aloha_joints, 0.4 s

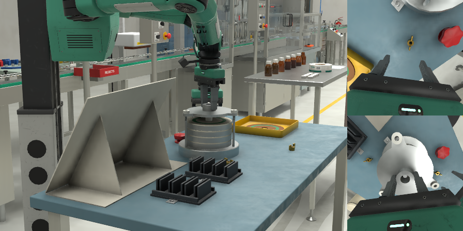R joints 95 40 -118 120 -100 67 51, 467 -166 159, 0 0 -100, -50 86 0, 44. L joints 83 21 -118 105 74 -63 3, 474 48 55, 0 0 -100, -100 -7 0, 77. Torso joints 787. Base. Camera 342 -1879 477, 0 98 -20, 100 -1 0
[1.441, 0.363, -2.055, 1.826, 1.288, -1.097, 0.061, 0.70, 1.665, 0.706, -2.057, 2.098, -1.737, 1.168, 0.882, 0.40, 0.787, 0.000, 0.000, 0.000]

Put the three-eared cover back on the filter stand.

[1.441, 0.363, -2.056, 1.828, 1.286, -1.097, 0.063, 0.70, 1.663, 0.707, -2.056, 2.100, -1.740, 1.168, 0.885, 0.31, 0.788, 0.000, 0.000, 0.000]
